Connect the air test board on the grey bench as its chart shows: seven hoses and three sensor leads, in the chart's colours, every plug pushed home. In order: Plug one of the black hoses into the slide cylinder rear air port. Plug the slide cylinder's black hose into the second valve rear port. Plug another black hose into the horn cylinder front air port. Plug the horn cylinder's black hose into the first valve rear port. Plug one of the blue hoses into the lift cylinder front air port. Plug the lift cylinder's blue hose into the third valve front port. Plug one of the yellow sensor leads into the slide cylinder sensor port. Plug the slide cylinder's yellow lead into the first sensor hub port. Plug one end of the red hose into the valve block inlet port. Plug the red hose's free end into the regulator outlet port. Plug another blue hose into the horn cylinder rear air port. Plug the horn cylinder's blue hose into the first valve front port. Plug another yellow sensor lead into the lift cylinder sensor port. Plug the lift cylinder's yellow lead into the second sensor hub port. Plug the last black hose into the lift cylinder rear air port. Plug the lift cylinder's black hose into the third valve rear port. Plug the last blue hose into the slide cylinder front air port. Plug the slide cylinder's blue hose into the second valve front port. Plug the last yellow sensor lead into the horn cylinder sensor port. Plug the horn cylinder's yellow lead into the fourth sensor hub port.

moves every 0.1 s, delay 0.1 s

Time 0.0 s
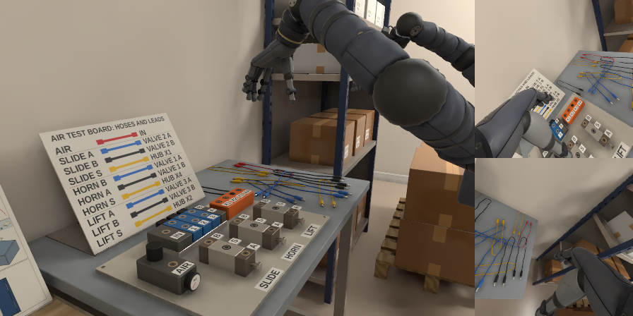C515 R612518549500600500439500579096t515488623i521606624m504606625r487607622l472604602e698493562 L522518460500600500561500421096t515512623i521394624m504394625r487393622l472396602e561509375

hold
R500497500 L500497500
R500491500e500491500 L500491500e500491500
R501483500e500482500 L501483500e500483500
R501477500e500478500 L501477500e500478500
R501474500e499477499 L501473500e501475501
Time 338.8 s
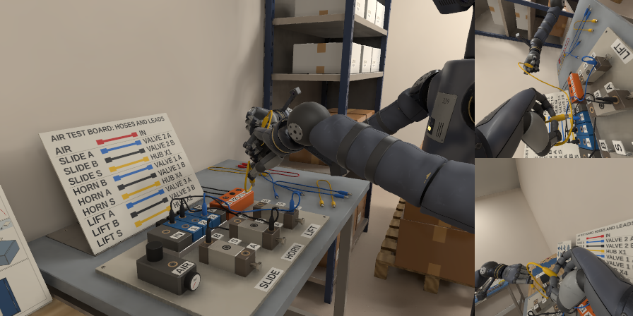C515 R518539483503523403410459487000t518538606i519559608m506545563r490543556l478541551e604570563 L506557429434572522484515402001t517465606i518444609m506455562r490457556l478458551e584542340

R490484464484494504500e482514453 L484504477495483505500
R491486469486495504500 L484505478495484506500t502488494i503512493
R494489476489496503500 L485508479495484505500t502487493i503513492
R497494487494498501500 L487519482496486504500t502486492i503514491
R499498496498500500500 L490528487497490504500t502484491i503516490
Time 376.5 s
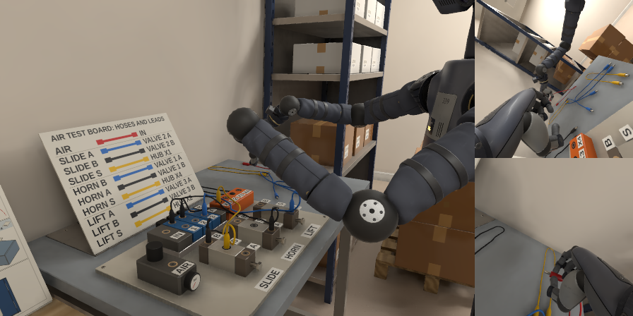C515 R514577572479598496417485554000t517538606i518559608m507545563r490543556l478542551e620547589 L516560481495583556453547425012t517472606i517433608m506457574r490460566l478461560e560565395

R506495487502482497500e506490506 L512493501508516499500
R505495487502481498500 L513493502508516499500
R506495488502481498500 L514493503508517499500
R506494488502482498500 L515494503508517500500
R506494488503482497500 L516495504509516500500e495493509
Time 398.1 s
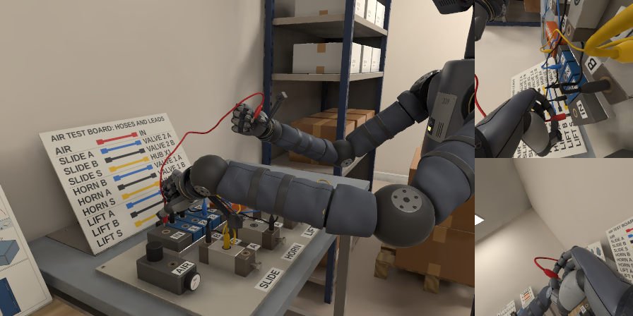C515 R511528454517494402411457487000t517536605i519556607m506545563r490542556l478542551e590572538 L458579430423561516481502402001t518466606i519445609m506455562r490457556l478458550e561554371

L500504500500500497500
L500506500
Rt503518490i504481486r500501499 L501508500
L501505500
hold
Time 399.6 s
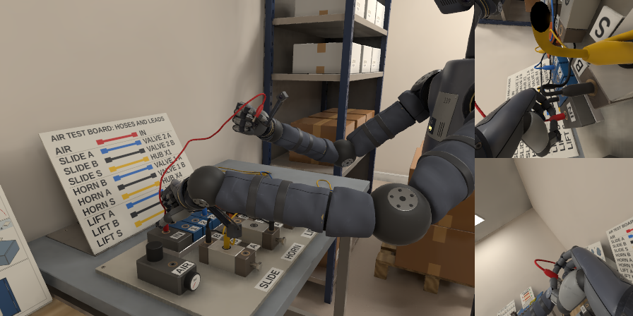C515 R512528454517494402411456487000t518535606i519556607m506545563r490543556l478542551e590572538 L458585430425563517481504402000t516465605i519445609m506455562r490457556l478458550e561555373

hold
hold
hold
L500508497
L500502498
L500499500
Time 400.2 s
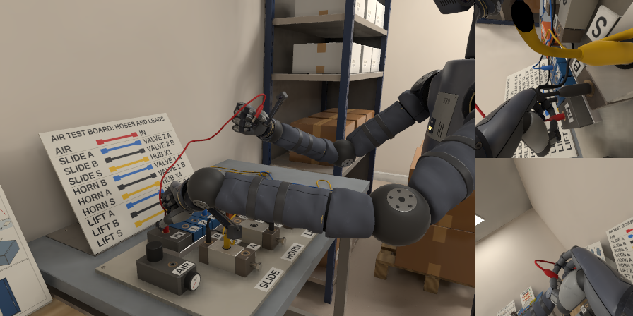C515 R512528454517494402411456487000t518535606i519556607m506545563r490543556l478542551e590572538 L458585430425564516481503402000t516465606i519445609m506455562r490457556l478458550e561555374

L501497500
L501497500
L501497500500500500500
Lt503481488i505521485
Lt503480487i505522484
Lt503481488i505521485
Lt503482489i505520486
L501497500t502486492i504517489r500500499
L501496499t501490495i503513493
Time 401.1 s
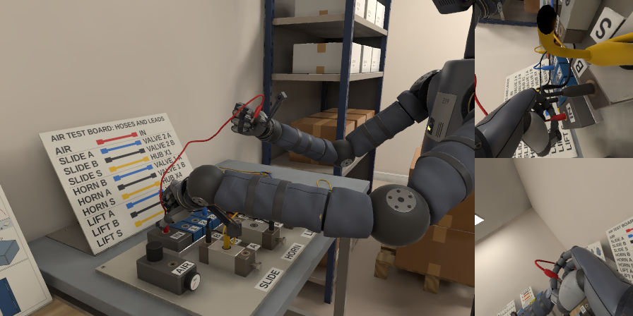C515 R511528454517494402411457487000t518535606i519556607m506545563r490543556l478542551e590572538 L458585430426565516481503402000t517465607i519446609m506455562r490457556l478458550e561555373

hold
Lt501489494i503514492
Lt501486492i503516490
Lt502483490i504517488r499500500
Lt502480488i505520485
L501500500t502478486i505522483
L501501500t502479487i505520484m500500501r500500501l500500501
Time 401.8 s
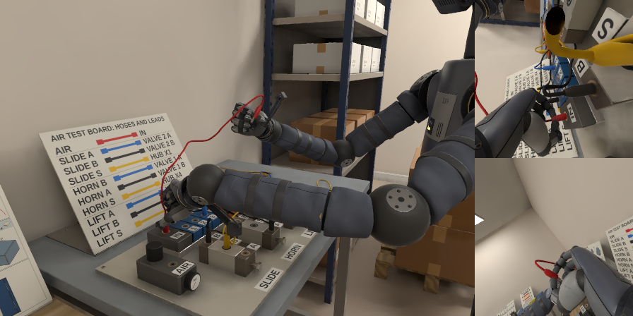C515 R511529454517494402411457487000t518535606i519556607m506545563r490543556l478542551e590572538 L458584430425565516481503402000t518466607i519446609m506455562r490457555l478458550e561555373

Lt501487492i503510491m500501504r500501502l501502502
Lt500499498i500496497m500503506r500502506l501503505
Lt500505500i499489498m500501510r500502509l500501506
Lt500507501i499489499l500501504
L501501500i499491500m500499506
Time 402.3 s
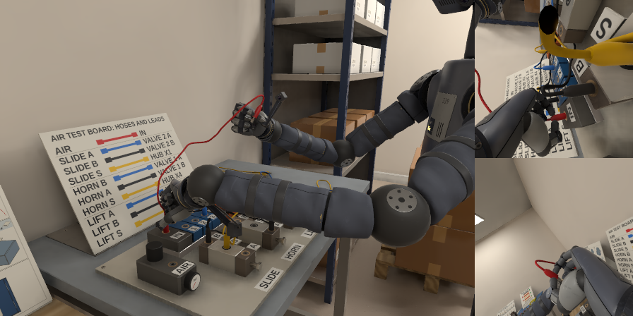C515 R511529454517494402411457487000t518535606i519556607m506545563r490543556l478542551e590572538 L458585430425565516481503402005t518468606i518439607m507457570r490459563l478460556e561555373

Lt500502500i500497501m500499504r500500502l501500502
Lm499500504r500500502
L501500500500500498500t500499499i500501500
L504498499499500493500i500501500l500500501
L507496499497500489500m500499501
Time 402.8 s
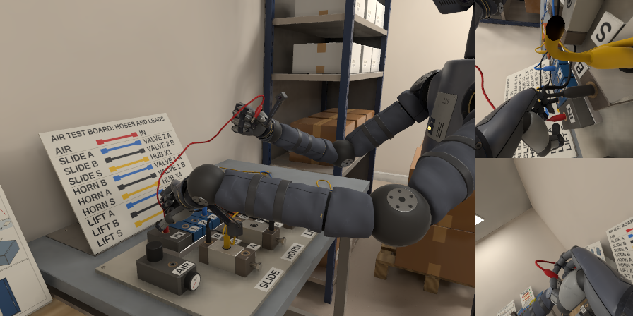C515 R511528454517494402411457487000t518535606i519556607m506545563r490543556l478542551e590572538 L459585430427567516481503402011t518472607i518434608m506457576r490460567l479460558e561555373

L509495499497500487500r500500499
L510494499497500485500m500500499l501500501
L511491499497500484500m500500498
L512484501497500484500
L515473503496501484500
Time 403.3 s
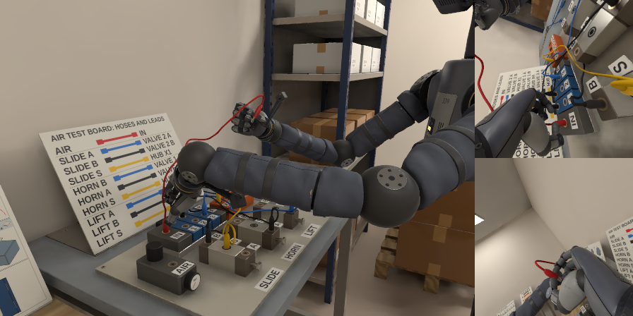C515 R511529454517494402411457487000t518535606i519556607m506545563r490543556l478542551e590572538 L465582429448584512482502402011t518471606i518435608m506456575r490460566l479461560e557548374

L517463504496503486500t499501500i499499500
L516454503497506493500e492474500
L514449501499509499500t500501500e495474496
L512448499500512503500t500501500
L511449499500513506500
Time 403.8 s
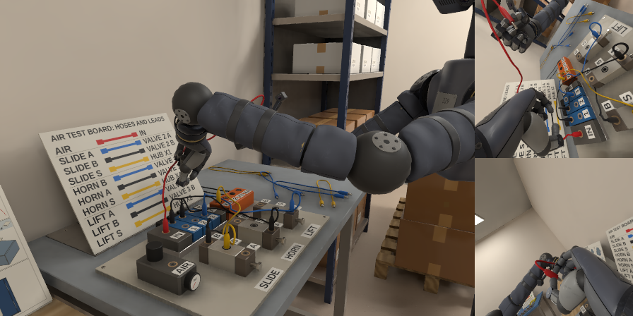C515 R511528454517494402411457487000t518535606i519556607m506545563r490543556l478542551e590572538 L474558430461591512472500404012t517472606i517434608m506456575r490460566l479461560e552535375

L512449499500514507500
L514453500500515508500
L516462501500515508500
L517473501500516508500
L518482502500516508500
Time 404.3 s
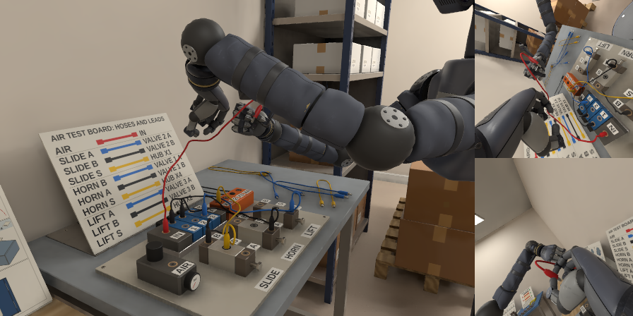C515 R511528454517494402411457487000t518535606i519556607m506545563r490543556l478542551e590572538 L481534430453585524447494416013t517473606i517434608m506456575r490460566l479461560e552525374

L519489502500516508500e505499490
L520493503500516508500
L520493503500516508500
Rt504518491i504481485 L519493503500516508500
L519494503500517508500
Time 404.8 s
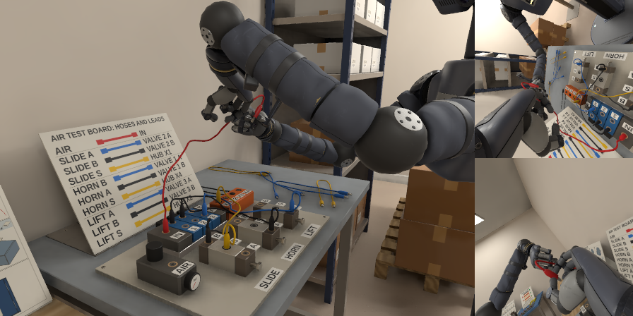C515 R511528454517494402411457487000t518535606i519556607m506545563r490543556l478542551e590572538 L492528432449577539425483436013t517473606i517434608m506456575r490460566l479461560e554525369

L519494503500517508500
L519493503500516508500
L519493503500516508500
L519493503500516508500
L519493503500516508500
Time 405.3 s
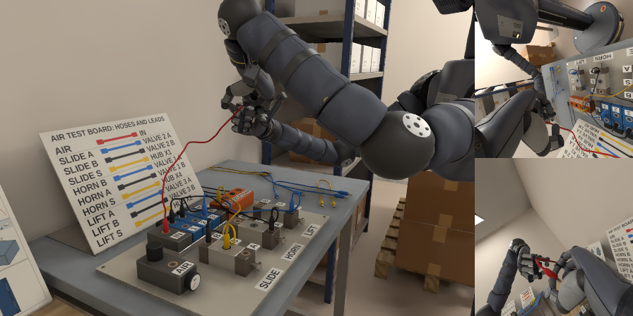C515 R511528454517494402411457487001t519535606i519555607m506545563r490543556l478542551e590572538 L502524434452568555413470462013t517473606i517434608m506456575r490460566l479461560e555526367

L519493505500516508500e503497495
Rt501519489i504482486 L518493510500516508500e502493496
L513494516500514507500e498493503
L505496526500508504500e493494512
L499499527
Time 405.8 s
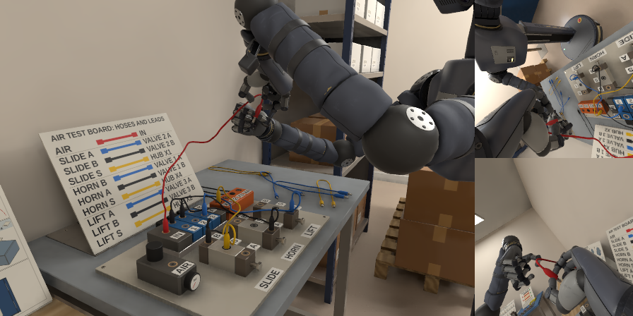C515 R511528454517494402411457487001t519535606i519555607m506545563r490543556l478542551e590572538 L511520440460562568411456486013t517473606i517434608m506456575r490460566l479461560e555524366

L498500516
L499500504501500500500
hold
hold
hold
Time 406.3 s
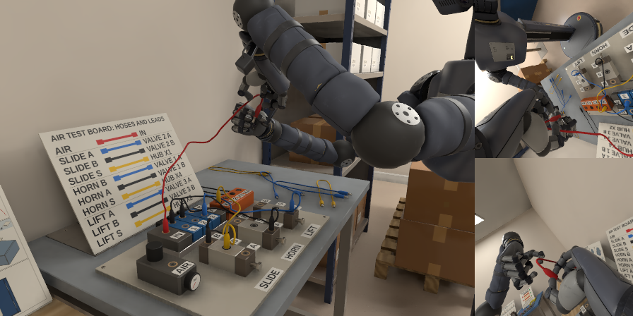C515 R511528454517494402411457487001t519535606i519555607m506545563r490543556l478542551e590572538 L511520446460561568411456487013t517473606i517434608m506456575r490460566l479461560e553523370

hold
L500501501
L500502500
hold
hold
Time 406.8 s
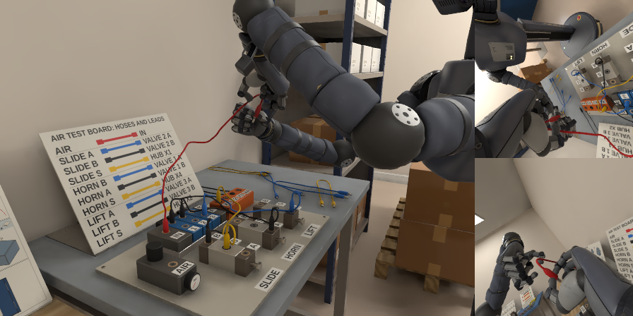C515 R511528454517494402411457487001t519535606i519555607m506545563r490543556l478542551e590572538 L511521446460561568411456487013t517473606i517434608m506456575r490460566l479461560e553524370

hold
L504504509496499499500
L507509518494497498500
L507511524494497498500
L505510525495497498500
L501506521497498499500
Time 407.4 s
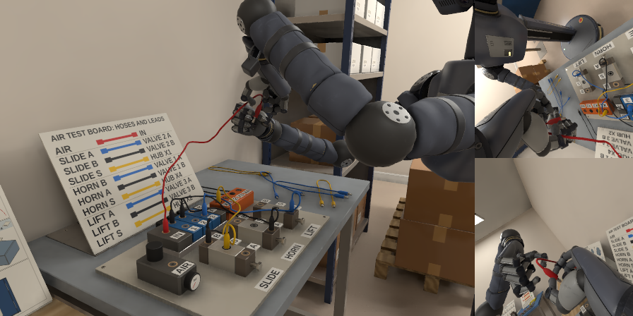C515 R511528454517494402411457487001t519535606i519555607m506545563r490543556l478542551e590572538 L513524453460567563410458487013t517473606i517434608m506456575r490460566l479461560e551524374

L498502516
L498500509
Rt501521487i504482488 L500500503500500500500
hold
hold
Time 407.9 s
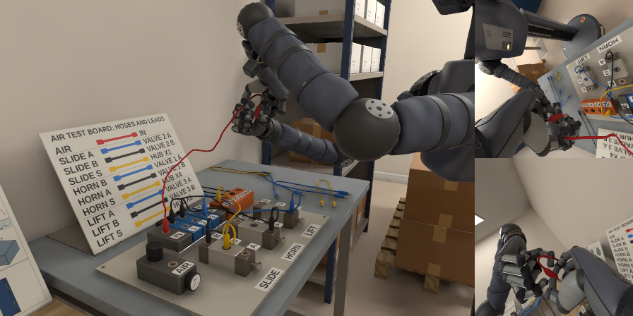C515 R511528454517494402411457487000t519535606i519555607m506545563r490543556l478542551e590572538 L512526460459569560410458487013t517473606i517434608m506456575r490460566l479461560e549523380

hold
hold
L501500499
hold
hold
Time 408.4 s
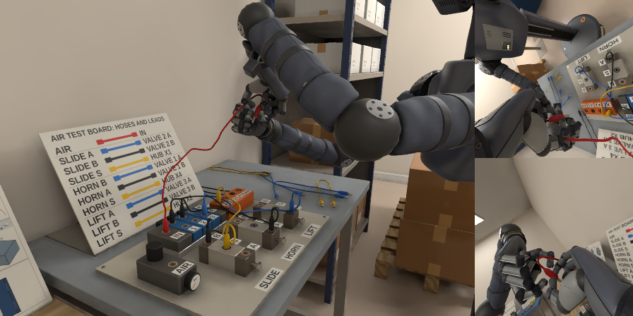C515 R511528454517494402411457487000t518535606i519555607m506545563r490543556l478542551e590572538 L513526460459569560410458487013t517473606i517434608m506456575r490460566l479461560e549523379

hold
L500500501
Lt500496500i501504500
L500500501t500495500i501505500
Li501505500
Lt500497500i500505500
Lt500498500i500505500
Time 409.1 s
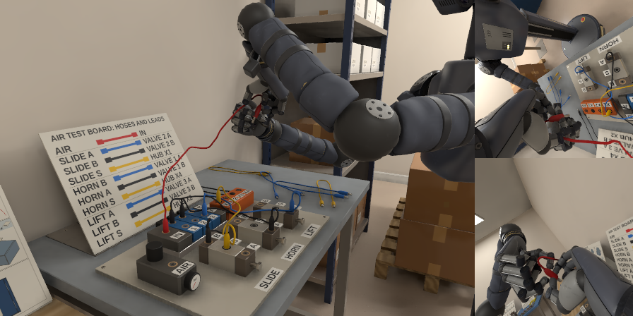C515 R511528454517494402411457487000t518535606i519555607m506545563r490543556l478542551e590572538 L513526460459569560410458487007t518469607i518438608m506456574r490460566l479461560e549523380

Lt500498500i501505500
Lt500497500i501505500
Lt500496500i500501500
Lt500500499i500501499
Lt500492495i501509494m500500498r500500499l500500499
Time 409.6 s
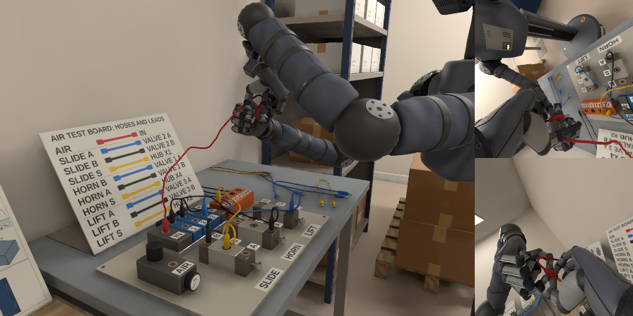C515 R511529454517494402411457487000t518535606i519555607m506545563r490543556l478542551e590572538 L513526460459569560410458487002t518467607i519443609m506456574r490460566l479461560e549523380

Lt501484491i503517490m500500497r500500497l500500497
Lt502479487i504520486m500500497
Ri504481487 Lm500500497r500500497
Rt502515492i503487492m500500502r500499502l500499501 Lt502483490i504517489m500500497r500500497l501499498
Rt500504499i500499498m500499507r500499504l501498505 Lt501487493i502514492m500500497l501499498
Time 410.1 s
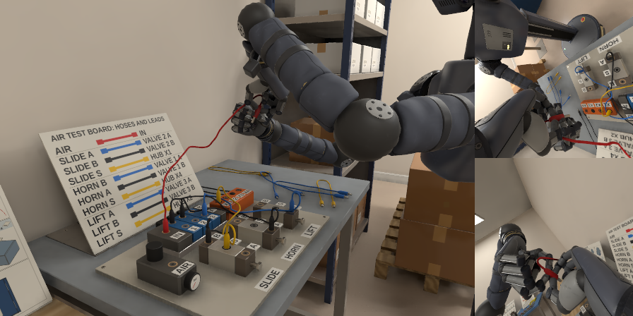C515 R511529454517494402411457487000t518535606i519555607m506545563r490543556l478542551e590572538 L513526460459569560410458487000t518465606i519444608m506456570r490460563l479460557e549523380

Rt500495500i499509500m500498510r500498508l501497506 Lt501490495i502511494m500500497r500500497l501499498
Rt499493501i499510500r500499505l501498506 Lm500500497r500499497l500500498
Rt500492501i499509500m500500505l500499504 Li501511493m500500497l500500498
Rt500496501i499506501r500500502
Rt500500499r500500502l500500502 Lt501489494i501512493m500500497r500499497l500499498
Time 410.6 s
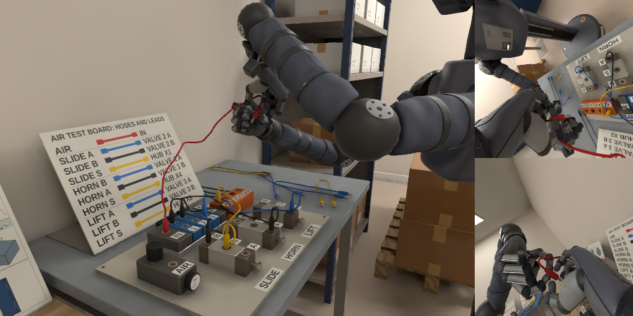C515 R511528454517494402411457487012t517528607i518566607m506543573r490541563l479539558e590572538 L513526460459569560410458487000t518466607i519444609m506456566r490459559l479459553e549523380

R500500502t500499499i499505500m500500501r500500502
R499501511i499504500r500500502
R499502521 Lm500499499r500499499l500499499
R501504525i500498500e508501513
R504505522e509502513
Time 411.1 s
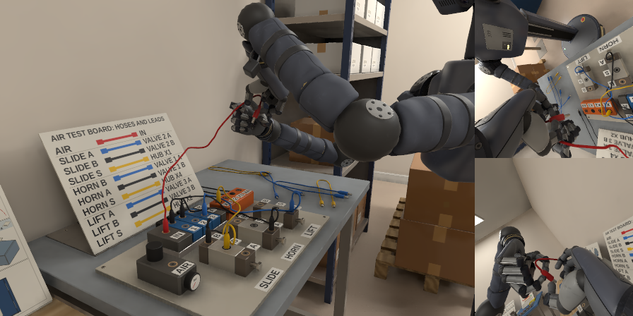C515 R511529460517494402411457487016t518527606i517571608m506544574r490541566l478539560e591573540 L513526460459569560410458487001t518466607i519444609m506456563r490458556l478458551e549523380

R503503513i500497500e506502507
Ri500498500e502501502
R500500500
hold
hold
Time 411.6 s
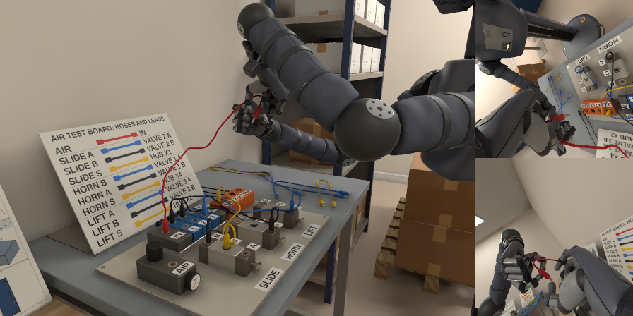C515 R512530465517494402411457487014t518526606i517568608m506544574r490541566l478539560e593573544 L513526460459569560410458487001t518466607i519444609m506455563r490457556l478458551e549523380

R500501511 L497502496501497500500
R500504526 L493505488503492500500
R505510531504500501500 L489509482504487499500
R512514529511500503500 L486511478505484499500
R516517525515500503500e513489535 L485512477506483499500
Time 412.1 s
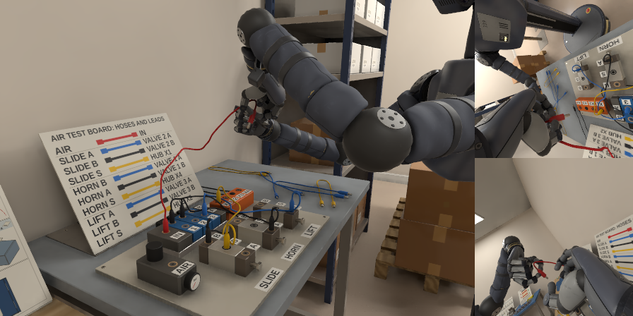C515 R514534475517499401411456485014t518527606i517568608m506544574r490541566l478539560e596573549 L508529454451567557413460472001t518466607i519444609m506455563r490457556l478458551e551526374

R516518520517500503500 L486512477506483499500
R515517517518499503500 L486512477506483500500e516507474
R514517516518499503500 L485512477506484500500e516506476
R515517516518500504500 L485512476506484499500e515510481
R515517517518500504500 L485512477506483499500e515509482
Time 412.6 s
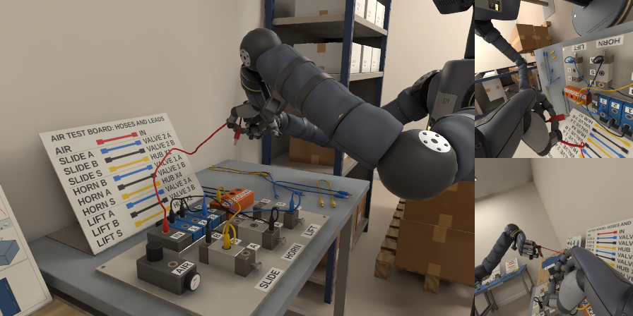C515 R522545486516532407414459471014t518526606i517568608m506544574r490541566l478539560e603567566 L499536441436561546426466441001t518466607i519444609m506455563r490457556l478458551e559532361

R515517517518499503500 L485512478505483499500
R515517516518499503500 L485511478505483500500
R515518515518500503500 L485511477506483500500
R515517515518500504500 L485512477506483499500
R515517515519500504500 L485512477506483499500
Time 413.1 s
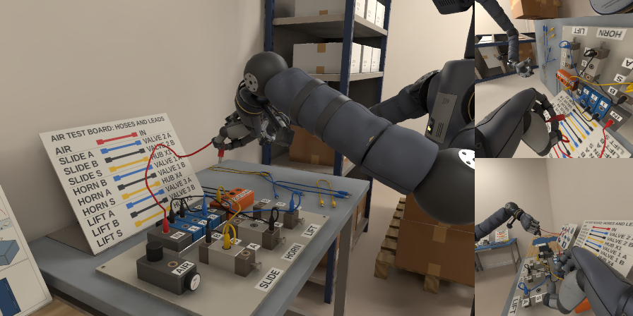C515 R530556496513563423416466457014t518526606i517568608m506544574r490541566l478539560e610558578 L490542428424559529449475417001t518466607i519444609m506455563r490457556l478458551e568536352

R515518516518500503500 L484512478505483500500
R514518516518499503500 L484512478505483500500
R515518515518499503500 L485511478506483499500t500488493i502513492
R515518514518500503500 L485511478506483499500t501487493
R515519514518500503500 L484512478505483500500
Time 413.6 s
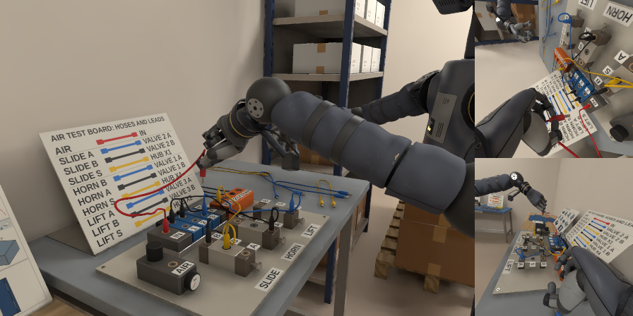C515 R538567505509586450418477447014t518526606i517568608m506544574r490541566l478539560e617550586 L481549414419558509479486403001t518466607i520444609m506455563r490457556l478458551e574538346

R515519515518500504500 L484512478505483500500
R515519515518500504500e510488508 L484512477506483499500i501514491
R515519515518500503500 L484513478506484499500t501486492
R515519514518500503500 L484515479505484500500t501485491i502515490
R514524513517500503500 L487523482504486500500t501483490i504517489
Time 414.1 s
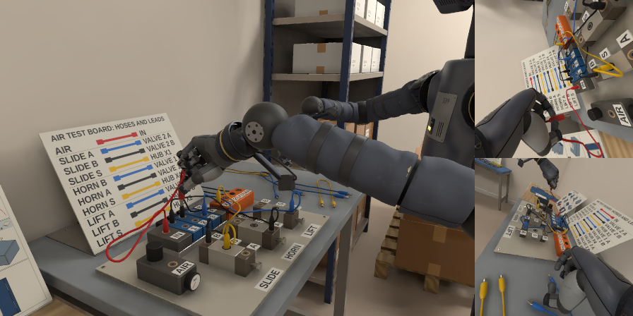C515 R547578515503598482419492442014t518526606i517568608m506544574r490541566l478539560e623545591 L472556401420560490510497401001t518465607i518444609m506455563r490457556l478458551e577540344

R512530511514500502500 L490531486503489500500t502481489i505519487
R508533507509499501500 L494534492502494500500t502480488i505520486
R503532503 L497533497501497500500t501484491i503516489m500499499r499499499
R500521500501500500500 L499531499t501489494i503512493l500500499
R500508500 L500528500
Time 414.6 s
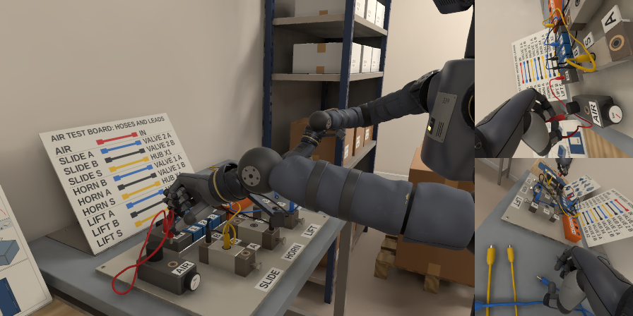C515 R551595519500600500420500441014t518526606i517568608m506544574r490541566l478539560e627547591 L468573396423561481525501403001t518465607i519444609m506455562r490457556l478458551e579546345

L501519500
Lm500501501l501500500
hold
hold
hold
hold
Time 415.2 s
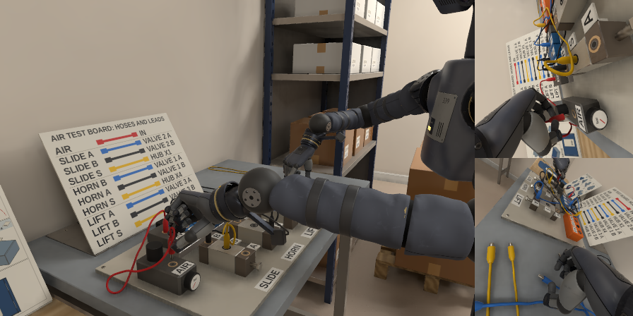C515 R551595519500600500419500441014t518526606i517568608m506544574r490541566l478539560e627548591 L468579396423561481525501403001t518466607i518445609m506455563r489457555l478458550e580549346

R501508500 L500502499500500499500
R501516500500499500500 L500504499500500498500
R501519500500498500500 L501505500500500498500
R501518500 L501506500499500498500
R501511500 L500507500
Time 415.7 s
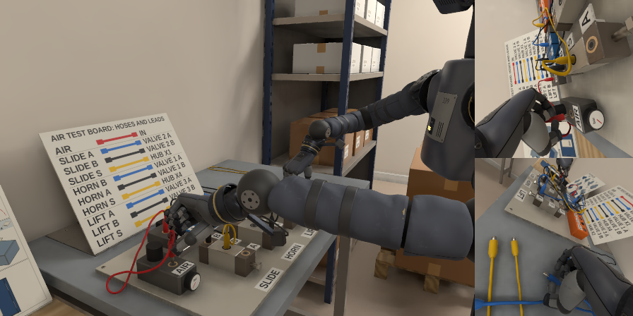C515 R551602519500600500420500439014t518526606i517568608m506544574r490541566l478539560e627550590 L468581395424562481525500403001t518466607i518445609m506455563r489457555l478458550e580549346

L500505500
R500500500 L501504499
Lt501488494i503513492r500500501l500501501
L500502499t501486492i503515490
Rt499500500 Lt501483491i504517489
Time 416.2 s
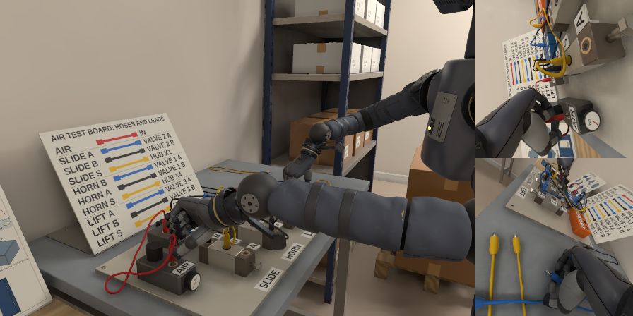C515 R551604520500600500420500439014t518526606i517567608m506544574r490541566l478539560e628551590 L468583396425563481525500403001t518465607i518444609m506455563r489457556l478458551e579549346

Lt502481488i505519486
L500505499t502479486i505521484
R501500499500499500500t500503500i500496500 L500508498t502478485i505522483
Rt501505500i501495500 L501510498
L501512498t502478486
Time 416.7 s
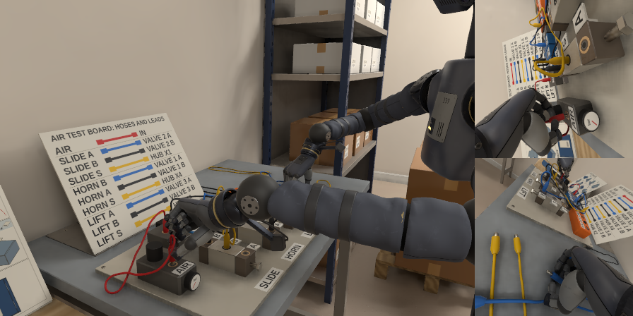C515 R552604519500600500421500439012t517528606i517566608m506544574r490541566l478539560e628551590 L468584395424563481525500403000t518465607i518444609m506455563r490457556l478458551e579550346

Ri501495500 L500513497
Rt500502500i500495500 L501515496
Rt500502500i500495500 L501517496
Rt500502500i500495500 L501519495
Rt500503500i501495500
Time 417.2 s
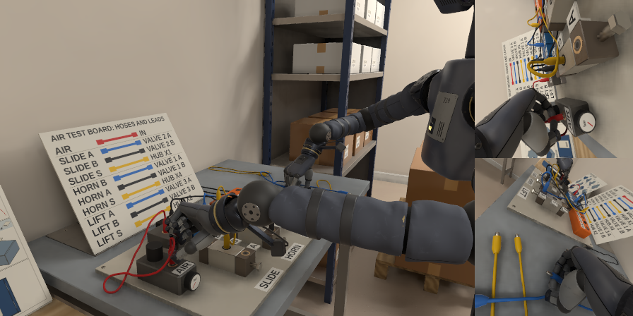C515 R552604520500600500421500439004t518532606i518559608m506544574r490541566l478539560e628551590 L468585395424562481525501403000t516464606i518444610m506455563r490457556l478458551e580550347

Ri500500499
Rt501507496i502493496m500500499r500500499l500500499
Rt502515491i503485490m500500497r500500497l501500497
Rt503521487i504480487
Rm500500497r500500497
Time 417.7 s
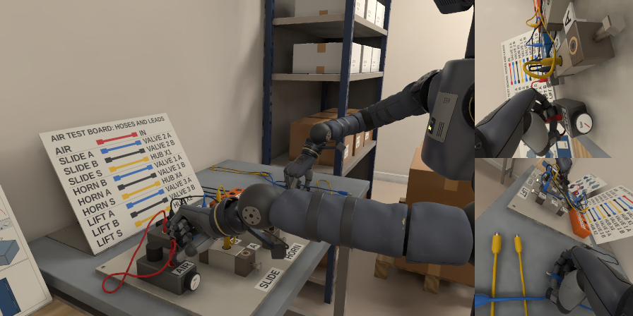C515 R552604520500600500421500439000t518535605i519556607m506544572r490541564l479539558e628551590 L468587395424562481525501403000t515464606i518443610m506455563r490457556l478458551e580551347

R497500498i504481487m500500497r500500497l501501497
R497500497m500500497
Rm500500497r500500497
Rm500500497r500501497l500500498
R498500499
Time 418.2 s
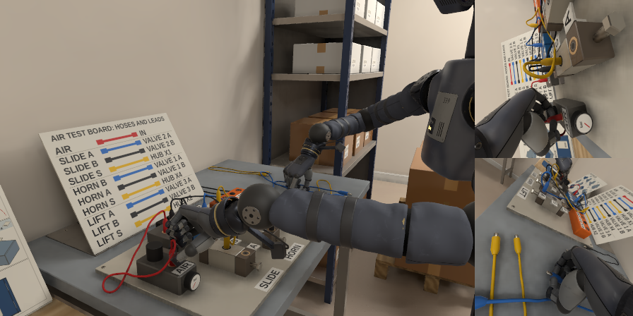C515 R551604519500600500421500439000t518536605i519556608m506544568r490541560l479540555e627551589 L468587395424562481525501403000t515464606i518443610m506455563r490457556l478458551e580551347

Rm500500497r500501497l500500498
L500510496
Rm500500497l500501498 L500505497e499496498
L500501498
Rm500501498r499501499 L499498500
L499496500
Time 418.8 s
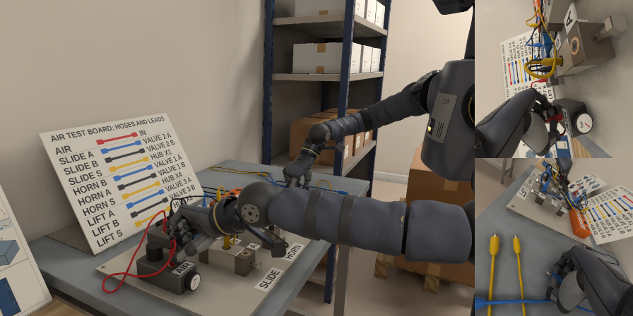C515 R551604519500600500421500439000t518536605i519556608m506544564r490542557l479541551e627551590 L468587395425563481525500403000t516464606i518444610m506455563r490457556l478458551e579550346

hold
hold
hold
L500500500
L501501500
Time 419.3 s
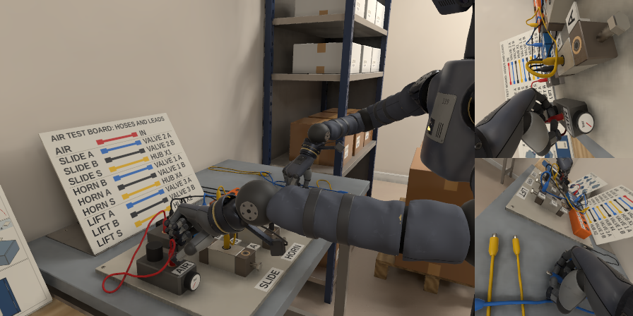C515 R551604519500600500421500439000t518536605i519556608m506545562r490542556l478541551e627551590 L468586395425563480525499403000t517464606i519444610m506455563r490457556l478458551e579550346

L501502500t503485491i504516488m500500503r500501502l501500501
Lt502496497i501502495m500501506r500501503l501501503
Lt501506500i500492498m500501510r500502508l501503506
Lt501507500i499491498l501502507
Lt500508502i498491500m500500505
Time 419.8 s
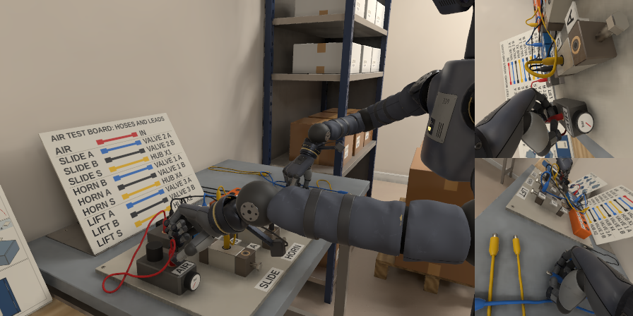C515 R551604519500600500421500439000t518536605i519556608m506545562r490542556l478541551e627551590 L468586395425563480525499403001t517465605i519442608m506456569r490458560l478460554e579550346

Lt500504501i499496500m500500502r500501504
Lt500501500i500499500r500500503l500500501
R500498500500500501500 L500500500501500499500i500501500m500500501r501500503
R500485500498497503500 L503499501502500495500
R501471500496494505500 L506497502502500490500r500500502
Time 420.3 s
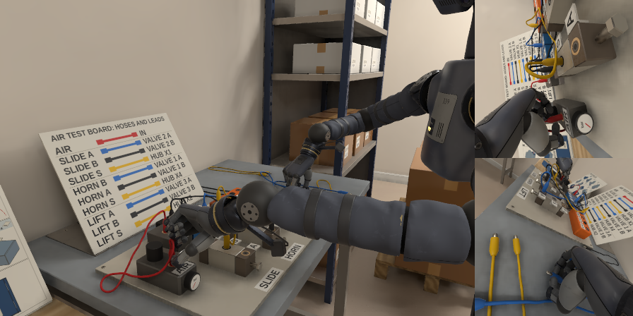C515 R551603519500600500421500439000t518536605i519556608m506545562r490542556l478541551e627551590 L468586396425563481525500403012t518472606i517434607m506457574r490460565l478461559e579550346

R501464500494492507500 L508496502503500487500r500500502
R501463498493491509500 L509494503504500486500r500500501
R501470496492490510500 L510491504504500485500r500500499
R501479493491489511500e512489506 L510486505504500484500
R501486492490488511500 L512478509505501483500
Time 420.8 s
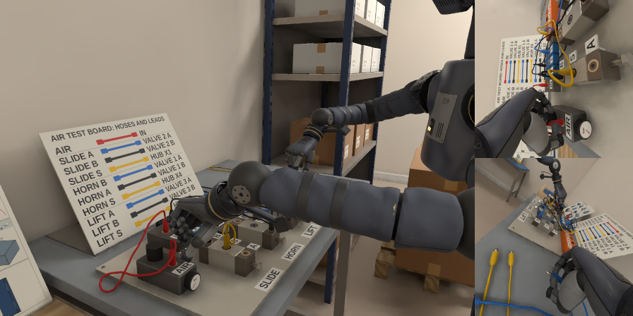C515 R551586517486598488433481428000t518536605i519556608m506545562r490542556l478541551e633543594 L473584397442580485525500403011t518471606i517434608m506457574r490460567l479461559e576546347

R500488491490488511500 L514471513506503484500t500501500i500499500
R500489491490489511500 L514472515506508488500
R500489491491489511500 L514478516508512492500
R500490490491488511500 L514483515509515496500
R500490490490488512500 L513486513509516498500
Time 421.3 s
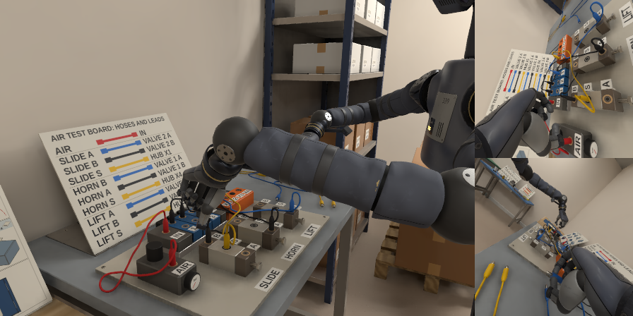C515 R550578512471589466456456422000t518536605i519556608m506545562r490542556l478541551e637543595 L482572405463593500514506401012t518472606i517433608m506457574r490460566l479461559e571542350

R499489490490488512500 L512487514509516498500
R499489490491488511500 L512487515509516498500
R500490490491488511500 L512487514509516499500
R500490490491488511500 L512487514509516499500
R499490490491488511500 L512487515509516498500
